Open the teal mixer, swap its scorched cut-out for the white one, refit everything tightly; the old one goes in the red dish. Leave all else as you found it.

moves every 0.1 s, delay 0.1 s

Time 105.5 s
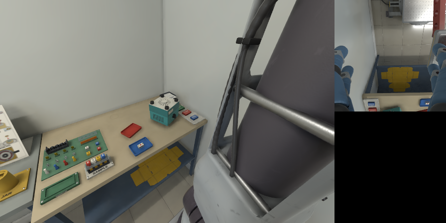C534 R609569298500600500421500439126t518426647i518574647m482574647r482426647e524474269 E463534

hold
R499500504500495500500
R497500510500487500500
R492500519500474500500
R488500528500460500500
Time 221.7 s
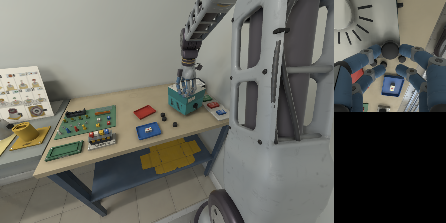C540 R525585393500600500560500420024t519480647i518520647m482515646r482485646e534483307 E481539

R508500495500442500500t500519492i500475489m500481491r500519491
R508500497500441500500i500475489m500487494r500513494
R509500499500441500500
R509500500500441500500
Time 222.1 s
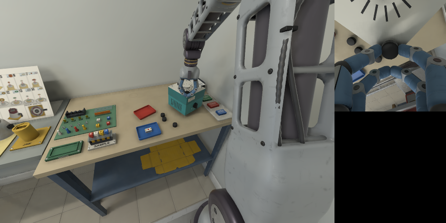C540 R528585391500600500600500493021t519481646i518519646m482506642r482495642e535482305 E481539

R509500502500440500500
R508500505500440500500
R507500506500441500500
R506500508500441500500
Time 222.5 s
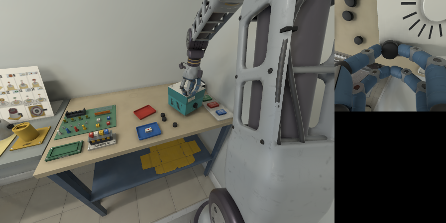C540 R532585392500600500569500573021t519481646i518519646m482506642r482495642e537482306 E481539

R504500509500441500500
R502500509500441500500
R500500509501441500500
R498500509501441500500
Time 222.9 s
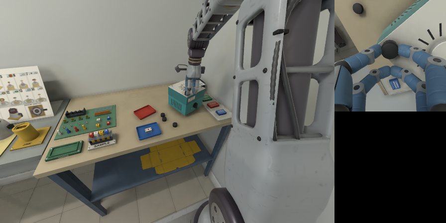C540 R533585396500600500488500599021t519481646i518518646m482506642r482495642e537484309 E481539

R496500509500441500500
R494500508500440500500
R493500506500440500500
R492500505500441500500
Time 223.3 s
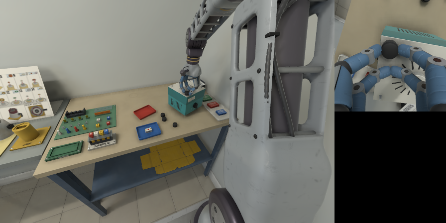C540 R531585399500600500416500554021t519481646i518519646m482506642r482495642e537485311 E481539

R491500503501441500500
R491500500501441500500
R491500498500441500500
R491500497500440500500
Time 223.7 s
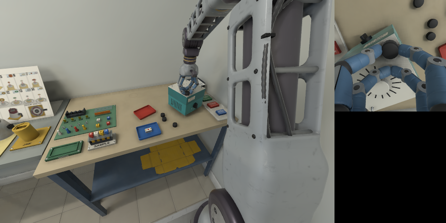C540 R527585400500600500404500470021t519482646i518519646m482506642r482495642e535486312 E481539

R493500495500440500500
R494500494501442500500
R496500494501451500500
R497500495500462500500
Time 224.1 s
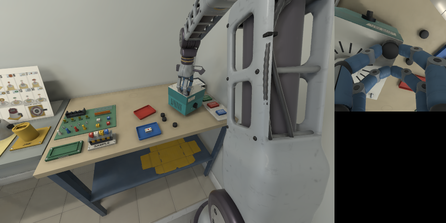C540 R525585397500600500460500408021t519482646i518519646m482506642r482495642e534485311 E481539

R498500497500478500500i501475489
Rt499518493i501475489
Ri501475489
Ri501475489
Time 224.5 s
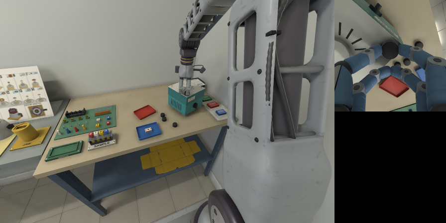C540 R524585396500600500486500401021t519482646i518519646m482506642r482495642e534484309 E481539

Rt500513495i501481493m500491496r500509496
R500500500500501500500t500505499i500493498m500497499r500503499
R500500501500504500500t500499500i500501500m500501500r500499500
R500500503500516500500
R501501505500530500500
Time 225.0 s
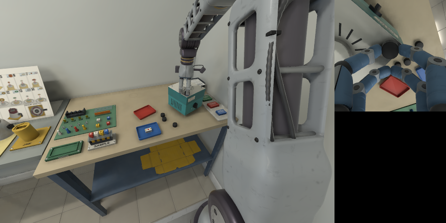C540 R524585396500600500483500401023t519481647i518520647m482507643r482493643e534484309 E481539

R503501506500544500500t500499500i500500499m500501500r500499500
R505500506500554500500t500497500i500502500m500503500r500497500
R506500506500558500500t500495500i500504500m500509502r500491502
R508500505500559500500i500504500m500512503r500488503
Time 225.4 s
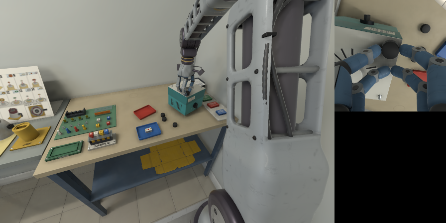C540 R526585399500600500430500428027t519479647i518522646m482508642r482492643e534485311 E481539

R509500503500560500500t500498500i500502500m500511503r500488503
R509500501500560500500t500501500i500499500m500508502r500492502
R509500499500559500500m500505501r500495501
R509500497500559500500i500499500m500503501r500497501
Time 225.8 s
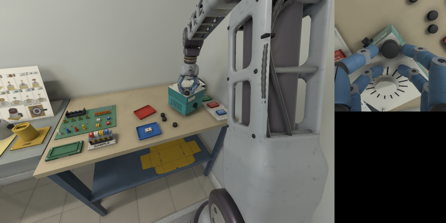C540 R529585400500600500400500509034t519475647i518525647m482521646r482479646e536486312 E481539

R508500495500559500500
R506501493500559500500
R505500492500559500500m500501500
R503500491500560500500
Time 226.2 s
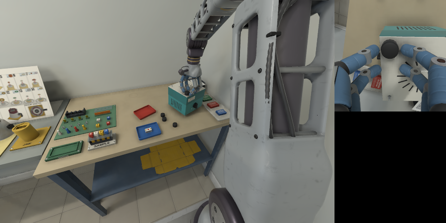C540 R532585398500600500443500582032t519476647i518524647m482523647r482477647e537485311 E481539

R501500491500560500500
R499500491500559500500
R497500492500559500500
R495500492500559500500
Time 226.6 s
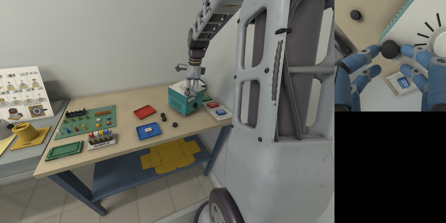C540 R533586394500600500527500596032t519476647i518524647m482524647r482476647e537483307 E481539

R494500493500559500500
R493500495500559500500
R492500497500560500500
R491500498500560500500
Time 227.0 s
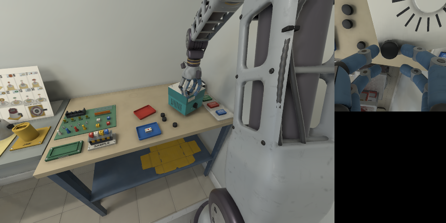C540 R531585391500600500591500541032t519476647i518524647m482524647r482476647e536482305 E481539

R490500501500559500500
R491500503500559500500
R492500504500559500500
R493500506500558501500
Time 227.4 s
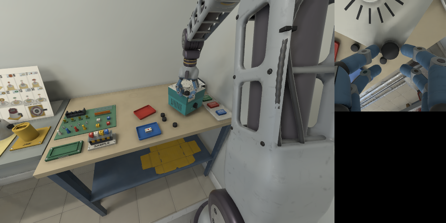C540 R527585392500600500589500455032t519476647i518524647m482524647r482476647e535482305 E481539

R495500506500550501500
R497500505500538500500
R498500503500521500500
R500500501500508500500
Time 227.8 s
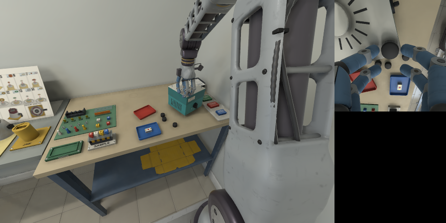C540 R524585394500600500537500407032t519476647i518524647m482524647r482476647e534483307 E481539

hold
R500500500
R500500500500499500500t500502500i500498500m500498500r500502500
R500500500500498500500t500505500i500495500m500495500r500505500
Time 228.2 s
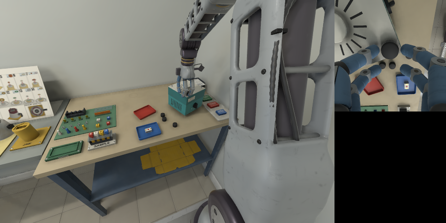C540 R524585394500600500530500405032t519476647i518524647m482524647r482476647e534483307 E481539

R500500500499498500500
R500500500499498500500t500505500i500495500m500495500r500505500
R500500499500495500500t499500500i500500499m500495500r500505500
R501500497501484500500t500499500i500500499m500495500
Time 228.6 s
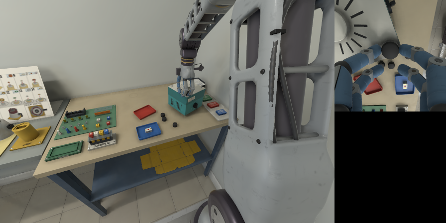C540 R524585394500600500532500405025t519480647i518521647m482519647r482481647e534484308 E481539

R503501496500470500500t500507497i500490497m500493497r500508497
R505500495500456500500t500515495i500481494m500485493r500515493
R506500494500447500500t500520492i500474490m500480490r500521489
R508500494500442500500r500515492
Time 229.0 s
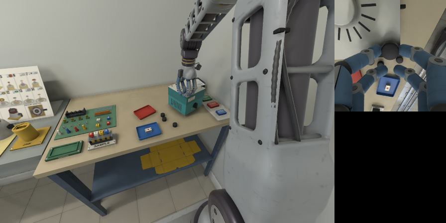C540 R525586393500600500568500427022t519481646i518520646m482510644r482491644e535483306 E481539

R509500496500441500500m500488495r500512495
R509500499500441500500m500489495r500511495
R509500501500441500500
R509500503500441500500
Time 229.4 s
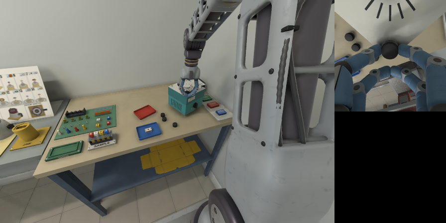C540 R529585391500600500600500504021t519481646i518519646m482506642r482495642e536482305 E481539

R508500504500441500500
R507500506500440500500
R506500508500440500500
R504500509500441500500
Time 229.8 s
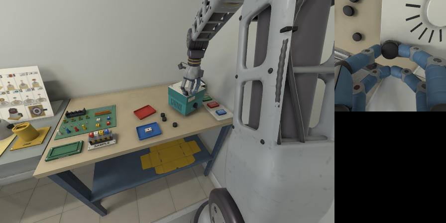C540 R532585393500600500560500580021t519481646i518519646m482506642r482495642e537483306 E481539

R502500509500441500500
R500500509500441500500
R498500509500441500500
R496500509500441500500
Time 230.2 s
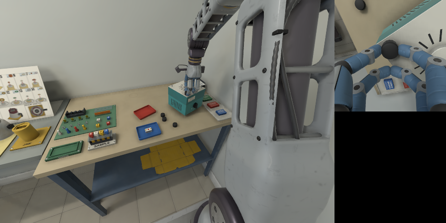C540 R533585396500600500477500597021t519481646i518519646m482506642r482495642e537484309 E481539

R494500508501441500500
R493500506501441500500
R492500504500441500500
R491500502500440500500
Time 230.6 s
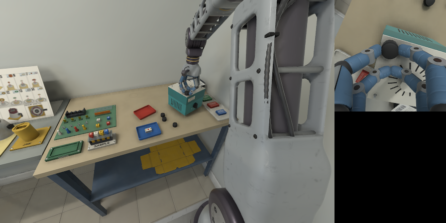C540 R531585399500600500411500545021t519481646i518519646m482506642r482495642e536486312 E481539

R491500501500440500500
R491500498500441500500
R491500496500441500500
R493500495501441500500
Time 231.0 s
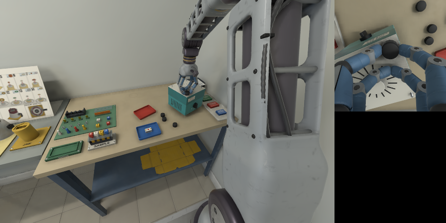C540 R527585399500600499408500460021t519482646i518519646m482506642r482495642e535486312 E481539

R494500493501442500500
R496500493500450500500
R498501495500462500500
R499501497500479500500
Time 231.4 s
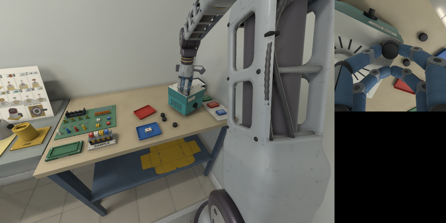C540 R524585397500600500467500406021t519482646i518519646m482506642r482495642e534485310 E481539

R499500499500492500500
hold
R500500500
Rt500514495i500481493m500491496r500509496
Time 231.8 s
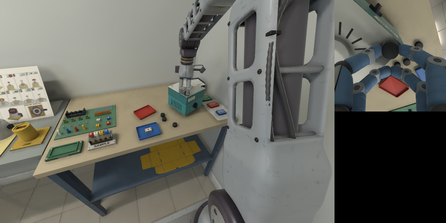C540 R524585396500600500486500401021t519482646i518519646m482506642r482495642e534484309 E481539

R500500500500501500500t500505499i500493499m500497499r500503499
R500500501500505500500t500499500i500501500m500501500r500499500
R500501503500516500500
R501501504500529500500t500500499
R503500506500542500500t500500499i500500499m500501500r500499500
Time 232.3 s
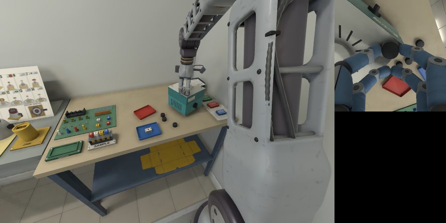C540 R524585397500600500475500403025t519480647i518521647m482507643r482493643e534485310 E481539

R505500506500551500500t500497500i500502500m500503500r500497500
R506500506500555500500t500495500i500505500m500509502r500491502
R507500505500556500500i500505500m500512503r500487503
R508500503500556500500t500499500i500502500m500511503r500488503
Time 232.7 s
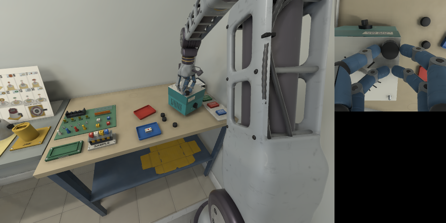C540 R526585399500600500418500442030t519477646i518523647m482511643r482490643e534486312 E481539

R509500501500556500500i500499500m500508502r500492502
R509500500500555500500m500505501r500495501
R508500498500555500500
R507500496500556500500
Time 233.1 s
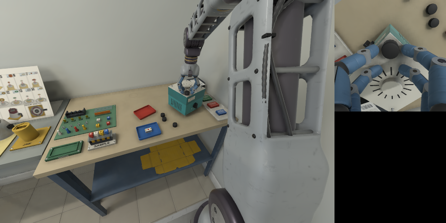C540 R530585400500600500402500521033t519476646i518525647m482522646r482478646e536486312 E481539

R507500495500556500500
R506500494500555500500
R504500492500555500500
R502500491500556500500
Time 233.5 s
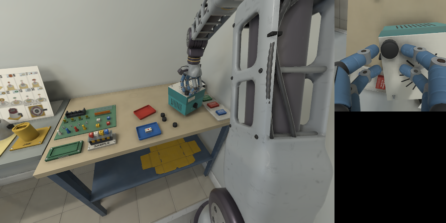C540 R533585398500600500449500586032t519476646i518524647m482523646r482477646e537485310 E481539

R501500492500556500500
R499500492500556500500
R497501492500555500500
R495500492500555500500
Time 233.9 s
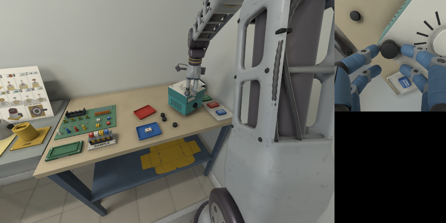C540 R533585394500600500529500596032t519476646i518524647m482523646r482477646e537483307 E481539

R495500493500554500500
R495499495500547500500
R495500497500538500500
R497500499500522500500
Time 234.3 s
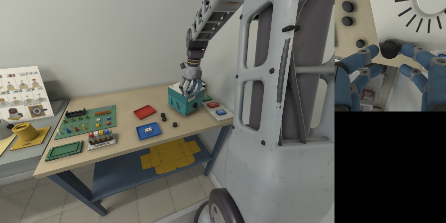C540 R531585391500600500588500548032t519476646i518524647m482523646r482477646e537482305 E481539

hold
hold
hold
Rt499503500i500497500m500498500r500502500
R499501500499498500500t499507500i500493500m500496500r500506500
